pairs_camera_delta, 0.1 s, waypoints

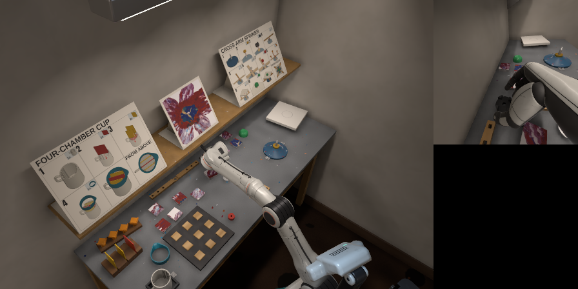R -47 53 1878, -43 25 87, 73 -48 50, 47, tips 22 20 177, 21 113 178, 9 62 106, -14 57 94, -31 56 84. Base. Camera 2202, 0 -71 -70

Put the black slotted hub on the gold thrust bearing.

position x=-1 y=+6 z=+6 grip=-1 thumb thumb_x=-1 thumb_y=+0 thumb_z=+0 index index_x=+0 index_y=+0 index_z=+0 middle middle_x=-1 middle_y=+0 middle_z=+0 ring ring_x=+0 ring_y=+0 ring_z=+0 little little_x=+0 little_y=+0 little_z=+0
